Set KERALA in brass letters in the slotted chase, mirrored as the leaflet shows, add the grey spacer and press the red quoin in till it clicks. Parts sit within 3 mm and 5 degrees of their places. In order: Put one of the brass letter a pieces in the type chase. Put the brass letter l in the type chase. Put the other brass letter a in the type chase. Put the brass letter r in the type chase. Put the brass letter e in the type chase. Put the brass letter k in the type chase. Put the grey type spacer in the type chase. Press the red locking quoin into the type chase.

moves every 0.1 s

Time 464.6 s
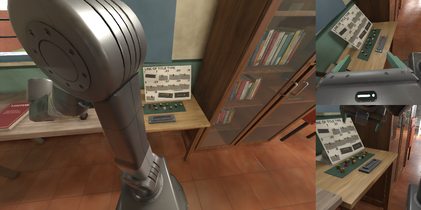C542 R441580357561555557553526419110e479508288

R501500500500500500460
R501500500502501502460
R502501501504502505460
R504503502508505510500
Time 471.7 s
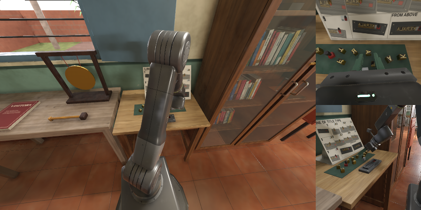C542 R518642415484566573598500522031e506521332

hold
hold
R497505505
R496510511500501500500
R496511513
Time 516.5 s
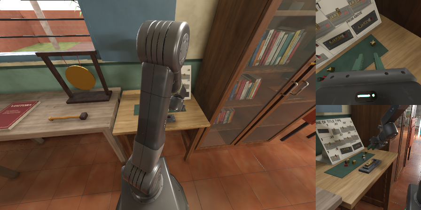C542 R536636406518566573590519461031e501515321

R521499518508483508500
R521502517504476497500
R518506515502471488500
R514510512500473485500
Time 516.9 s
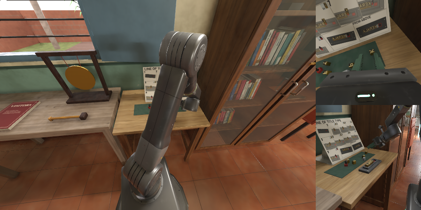C542 R545638413494562578599514497031e514521327

R510512508499479486500
R506511505499486489500
R503508503500492493500
R501503501500496497500
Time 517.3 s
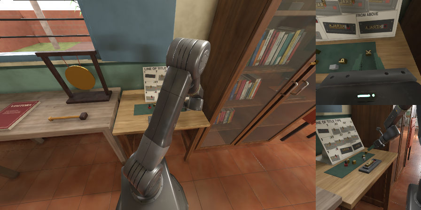C542 R547643415488564576599500516031e519526332

R500500499500499499500
hold
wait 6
R499499500
R498499500
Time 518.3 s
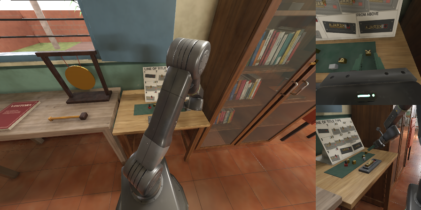C542 R548643415488565575599500516031e519526332

hold
hold
R498504506
R497509512500501500500
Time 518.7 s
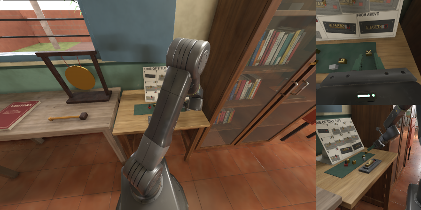C542 R547643416488564575599500516031e519526334

R497511513
R498509511
R498506508
R498504505
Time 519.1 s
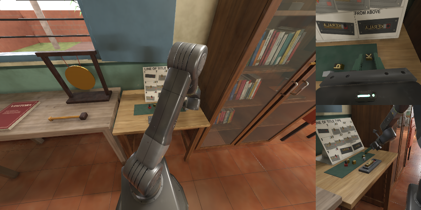C542 R546648421488565575599500515031e521529338

hold
hold
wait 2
R500499499501500500483
hold
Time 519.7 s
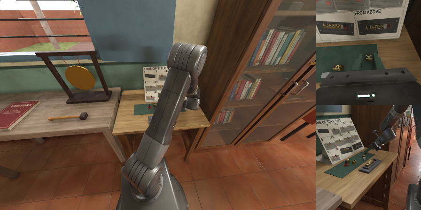C542 R546648422488564576599500515031e521530339

R499499499500500500500
hold
hold
hold
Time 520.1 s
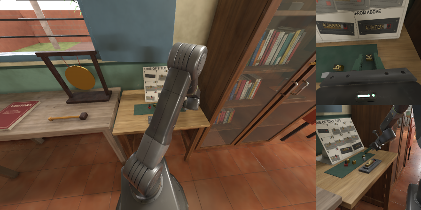C542 R546648421488564576599500515031e521530339

hold
hold
hold
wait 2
R500495499
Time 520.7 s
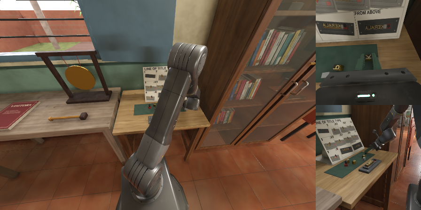C542 R546648421488564576599500515020e521530339

R499489499
R498482499500499500500
R497478497500497500500
R492477491500491500500
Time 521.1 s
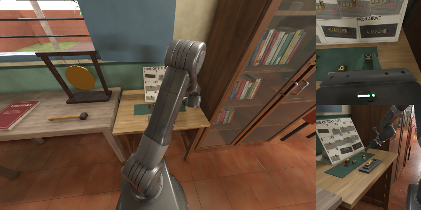C542 R545642421487564575599500517020e518526335

R486480484500484500500
R478487476500475500500
R473494471500468500500
R470497468500463500500
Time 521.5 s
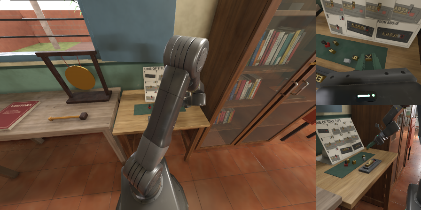C542 R537636412463565567587500549020e518524331

R468499466500461500500
R468500465501461500500
R468500466501461500500
R468500467500461500500
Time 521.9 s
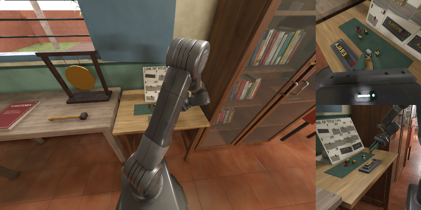C542 R524636397433565537547499588020e519526334

R470501468500462500500
R474502472500466501500
R478504477499472501500
R484508484499480500500
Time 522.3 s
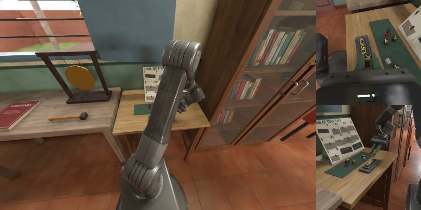C542 R513637386424564500500499600020e516528340

R490511490500488500500
R496511495
R499509498500499500500
hold
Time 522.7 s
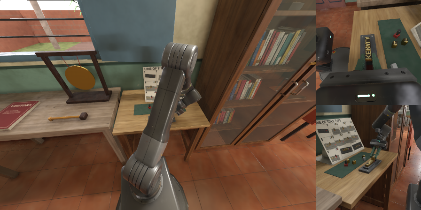C542 R511641383424564492489499599020e516531343

R499501499
hold
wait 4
R498500499
R497502499
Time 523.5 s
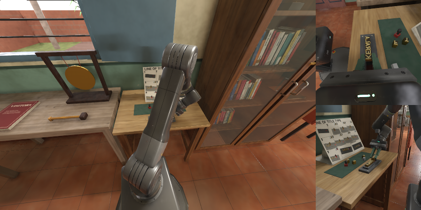C542 R511642383424564492489500599020e516531344

R497503499499499500500
R497504499
R497505499500500500500
R498505499
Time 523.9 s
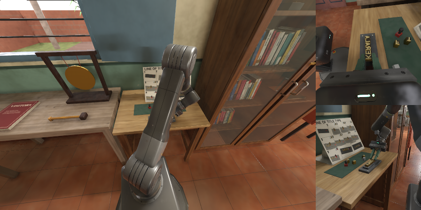C542 R510644383424564491489500599020e516532345

R498504499
R498502499
R499501499
hold
hold
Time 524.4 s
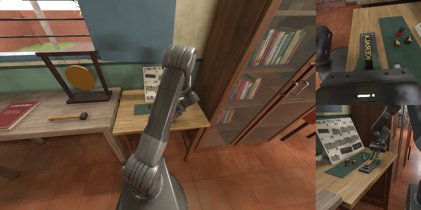C542 R509645383424564491489500599020e516533346

R499500499500500500510
R499500499500500500507
hold
hold
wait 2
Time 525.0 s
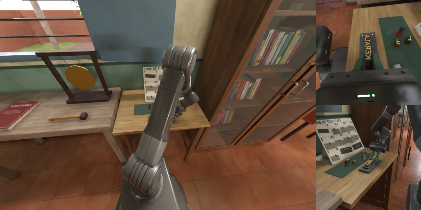C542 R509646383424564491489500599027e516533346

hold
R500495499
R500489500
R500484500500502500500
R500482501501506499500
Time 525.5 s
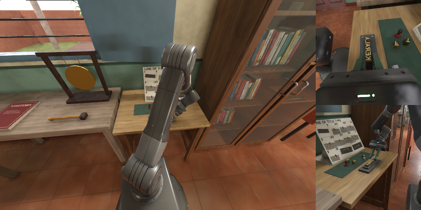C542 R509642383424564492490500599027e515531344

R502483503501512499500
R503487506501518499500
R505493509500526499500
R506497511500532499500
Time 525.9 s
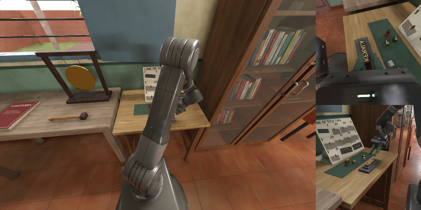C542 R511637386425565513516500599027e514525335

R507498512500535499500
R507499513499535499500
R507499513498535499500
R506501513499536499500
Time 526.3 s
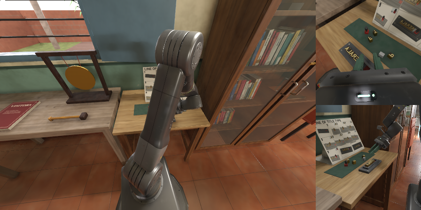C542 R514636392442567547563501577027e511520326

R506503513499536499500
R507507512499534499500
R506511511500529499500
R505512509500523499500
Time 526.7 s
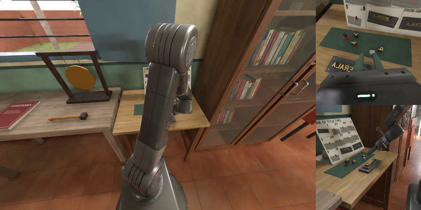C542 R517639398472568568593501538027e506517322

R503511506499516499500
R502507503499510499500
R500503501
hold
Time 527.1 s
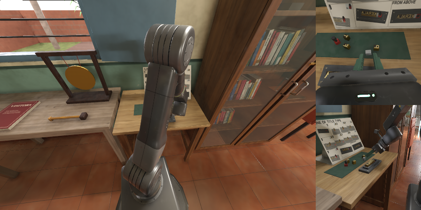C542 R518643399484569571598500522027e505517324

hold
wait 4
R498505505
R497510511
R497511513
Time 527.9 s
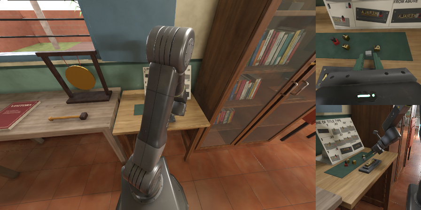C542 R518645402484569571598500522027e506519327

R497509512
R497506508
R498504504500501500500
hold
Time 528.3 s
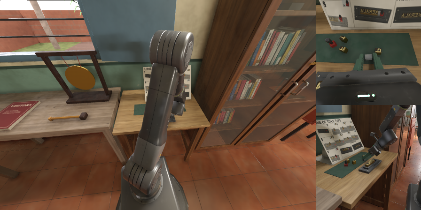C542 R517648406484569571598500521027e507521331

R500500500
hold
hold
R499499499500500500487
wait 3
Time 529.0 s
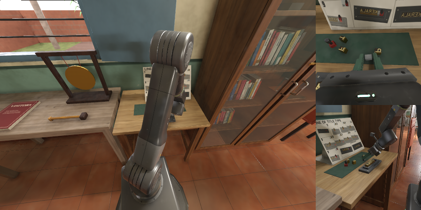C542 R517648406485569571598500521027e507521331

hold
hold
R499499500
R499495500
R500490500
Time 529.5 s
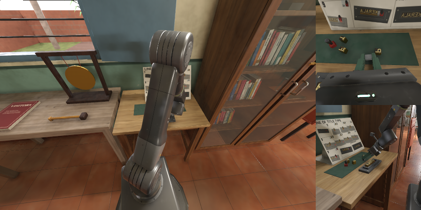C542 R517648406485569571598500521020e507521331

R500483499500499500500
R499478498500497500500
R498477495500491500500
R498480491500485500500
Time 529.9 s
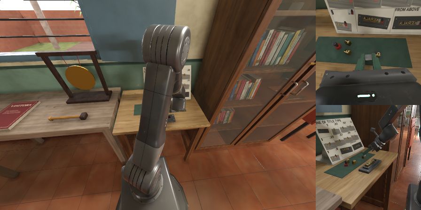C542 R517640405480569570596500527020e503517324

R499486486500477500500
R498493483500470500500
R498497481500465500500
R498499481500463500500
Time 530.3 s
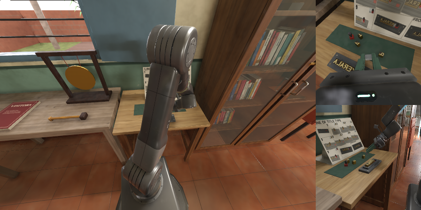C542 R516636398454569556577500564020e507518324

R498500481500462500500
R497501481501462500500
R497500480501463500500
R497500481500464500500
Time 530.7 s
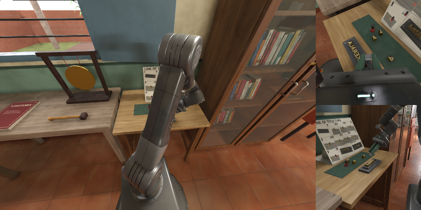C542 R515636390432569524532499595020e513523332

R497502483500468500500
R497505486500473500500
R498509490499481500500
R498512494499489500500
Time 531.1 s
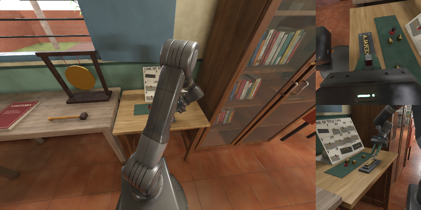C542 R515638384428569495493500600020e515528340

R499511497
R499508499
R500504500
hold
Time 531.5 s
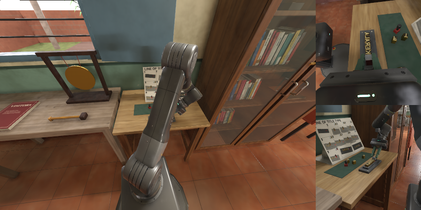C542 R515642384428569492489500599020e516530343

hold
R499499499
hold
R499499499500499500500
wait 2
